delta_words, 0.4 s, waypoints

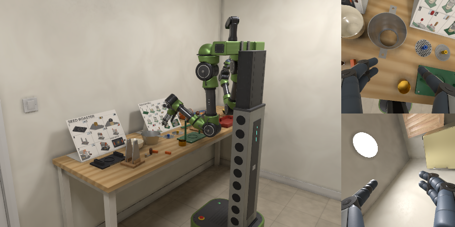R 592 105 2402, 72 -59 -36, 58 80 -15, 89, tips 0 -54 146, 12 52 147, -12 52 147. L -21 577 2021, -30 90 31, 55 -10 83, 85, tips 0 52 146, 12 -51 146, -12 -51 146. Base. Camera 1560, 0 24 97, 100 0 0

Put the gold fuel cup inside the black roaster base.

R left 50 down 22 away 58 tipnear 31 ccw 22 tipright 8 open 1t500500500i500500500m500500500 L right 0 close 1t500500500i500500500m500500500
